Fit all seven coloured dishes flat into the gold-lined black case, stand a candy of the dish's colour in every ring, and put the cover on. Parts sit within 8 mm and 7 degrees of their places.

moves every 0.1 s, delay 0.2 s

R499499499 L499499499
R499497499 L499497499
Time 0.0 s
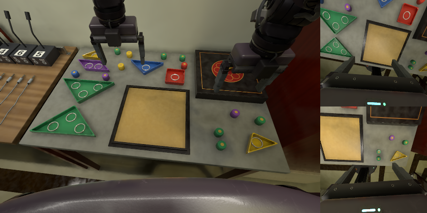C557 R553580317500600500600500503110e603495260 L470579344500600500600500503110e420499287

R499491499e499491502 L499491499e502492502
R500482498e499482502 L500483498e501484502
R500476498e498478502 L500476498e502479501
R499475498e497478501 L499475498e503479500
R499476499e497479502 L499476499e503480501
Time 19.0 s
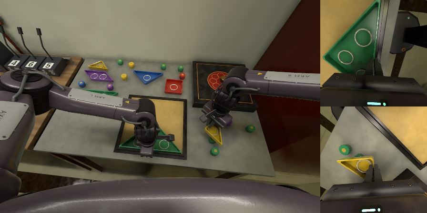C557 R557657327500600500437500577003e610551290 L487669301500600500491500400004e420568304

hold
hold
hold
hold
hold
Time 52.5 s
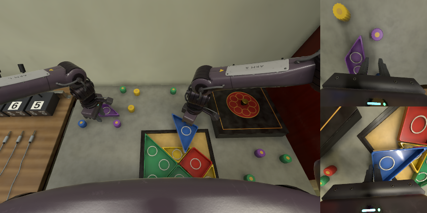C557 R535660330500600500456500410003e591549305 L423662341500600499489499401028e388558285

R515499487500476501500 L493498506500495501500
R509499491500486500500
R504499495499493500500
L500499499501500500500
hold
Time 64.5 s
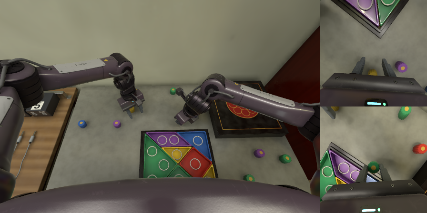C557 R522658331483597519574500567035e602580289 L467663345512598485422500438050e417562304

R476499443499488500500 L482499526499458497500
R476500443499488500500 L483499526499458497500
R477500446500488500500 L484498527500457496500
R479499451500489500500e481507510 L484498529501457496500
R484499460500492500500e481499514 L484498530501458496500
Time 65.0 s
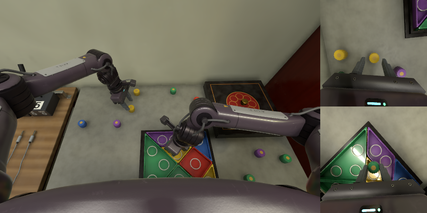C557 R510657303479597515559500581035e599585289 L458662359525597496484500401050e409567300

R489499474500495500500e485497512 L484497531501458496500
R494499485499497500500e491497508 L485496532502457497500
R499499494e497497504 L486496533503457498500
R501499498500499500500 L487495532503459498500
R501499499 L488496530503463498500
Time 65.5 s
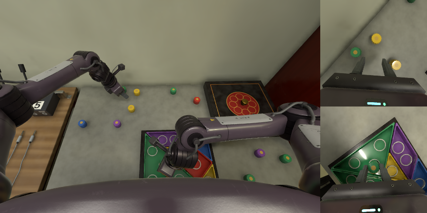C557 R503657285478597512547500588035e591586294 L448661378524594523569500427050e406573296

L491496524503470499500
L494497515502480500500
L497498507501489500500
hold
hold
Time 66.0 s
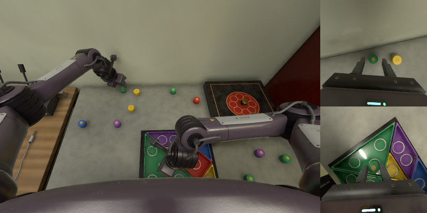C557 R503657285477597512546500589035e590586294 L442660392509593536597500475050e411576298

L500498499501500500500
hold
hold
L501499498
hold
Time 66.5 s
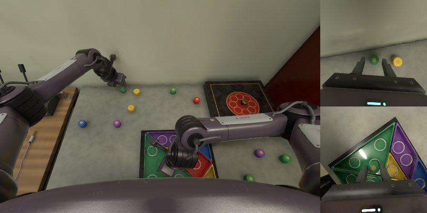C557 R503657285477597512546500589035e590586294 L442660392509592537597500477050e411576298

R502500500
hold
R501500499
hold
hold
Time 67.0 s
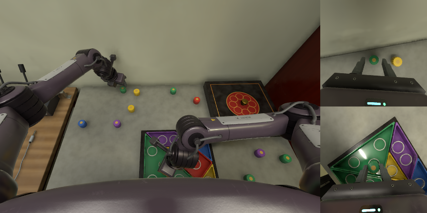C557 R503657285477597512546500589035e591586294 L442660392509592537597500477050e411576298

R501502499 L501504499
R501506499 L501509498
R500511499 L501513498
R500513499 L500513498
R501512499 L500512498
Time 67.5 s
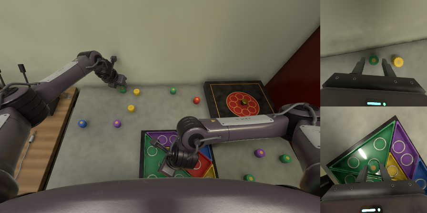C557 R503660285477597512546500589035e591586293 L442663392509592537597500477050e412577298

R501510499 L500510498
R500507499 L500506498
R500504499 L500503498
hold
L501500499
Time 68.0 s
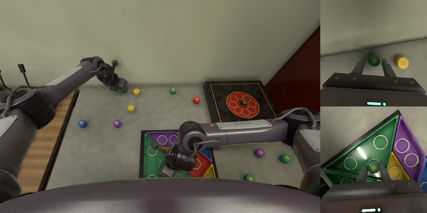C557 R503665285477597512546500589035e592589291 L442669392509592537597500477050e415579298

hold
hold
hold
R500500499
L500498498
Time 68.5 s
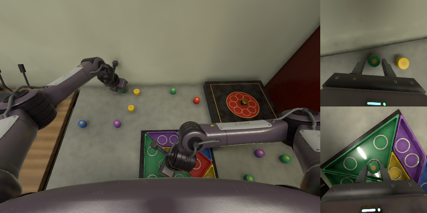C557 R503666285477597512546500589035e593589291 L442669392509592537597500477050e416580298

L501498497
hold
hold
hold
R500499499500500500515 L500499499499500500482
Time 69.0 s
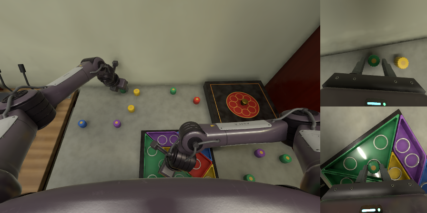C557 R503666285477597512546500589035e593589291 L443669392509592537597500477050e415580298

hold
hold
hold
hold
hold
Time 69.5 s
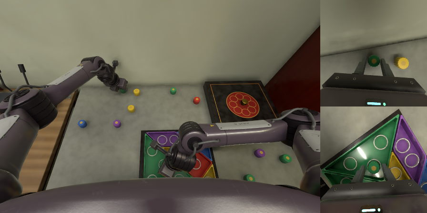C557 R503666285477597512546500589050e592589291 L442669392509593536597500477036e416579298

R501494499 L501496498
R501483499 L501491498501500500500
R502481504 L503482494501501500500e489492499
R506489511500500499500 L506471486500503500500
R514496523499500498500 L513472473500506500500
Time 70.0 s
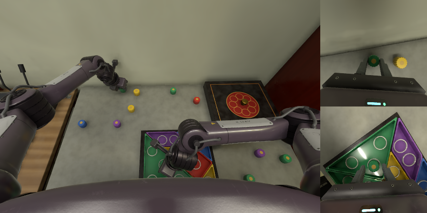C557 R503661285477597512546500589050e592588292 L443667391509592537597500477035e415579298

R522499538499500497500e516481500 L521483458500510500500
R527500547498500496500 L527493448500513500500
R529500551498500496500 L529498444500514500500
R529501551498500496500 L529500443500514500500
R529501551498500496500 L528500443499514500500e486501486
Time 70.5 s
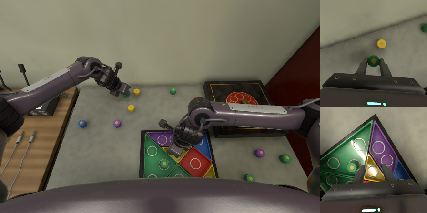C557 R514660304483598509546500589050e598580293 L453657372515592536592500461035e399576290

R529503552498500496500 L528500443499514500500e488500488
R530506552498500496500 L529499444500513500500e491502489
R530506552498500496500 L529500443500514500500e494504491
R529502551499500496500 L528499444500514500500e496504493
R529499551499501496500 L528500443499514500500e499506495
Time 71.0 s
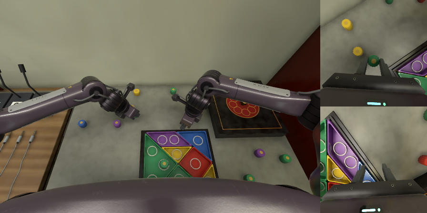C557 R530662334490599505546501589050e599574295 L469657340523592530579501438035e391578281

R529497551499501496500 L528499444499513500500e501507498
R528497549498500496500 L526500446500513500500e504508499
R526497546498500496500 L524500450500512500500e505509500
R520496536500500497500 L520500460500510499500e506508501
R514497523500500498500 L513499473500507499500
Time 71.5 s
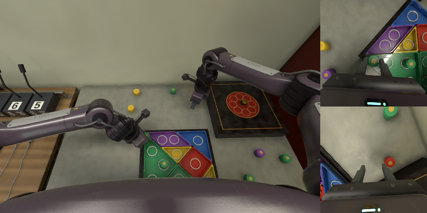C557 R545662363497600500546501589050e588570303 L484657310530593523560501420035e390581278

R508498512 L507498485500503500500
L503499493
R501500499501500499500
hold
R500499498
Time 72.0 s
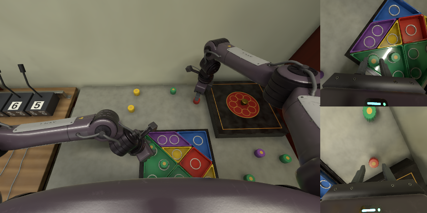C557 R551661372499600500546501589050e578567308 L490657300532592521553501415035e392584278

hold
hold
R499499498 L499500500
hold
L500500499
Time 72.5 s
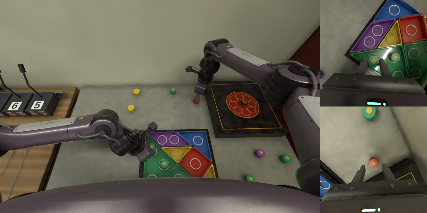C557 R551661373500600500546500589050e578568308 L489657300532592521553500415035e392584278

hold
hold
R500503498 L500503499
R500507498 L500507499
R500511498 L500510499
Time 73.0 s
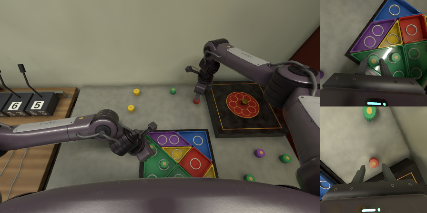C557 R551661372500600500546500589050e578568308 L489657300532592521553500415035e392584278

R500513499 L500512500
R500512498 L500512499
R500509498 L500510499
R500506499500500500500 L500507499
R501504498 L500505499
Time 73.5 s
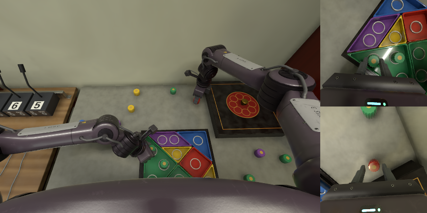C557 R550668372500600500546500589050e576571308 L489664300532592521553500415035e392586276

hold
R500500498
hold
hold
R500499498500500500483 L500500499500500500515
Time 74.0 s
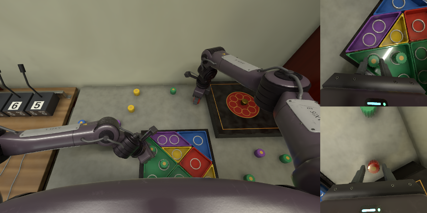C557 R551670373500600500546500589050e574572308 L489665300532592521553500415035e392587276

hold
L500499499
hold
hold
hold
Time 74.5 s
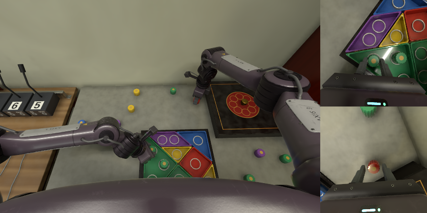C557 R551670372500600500546500589047e574572308 L490665300532592521553500415044e392587276

R500498498 L500498499
R500494498 L500489499
R500487497 L499480500
R499477489 L493484505499500502500
R497469478 L485493511498500504500
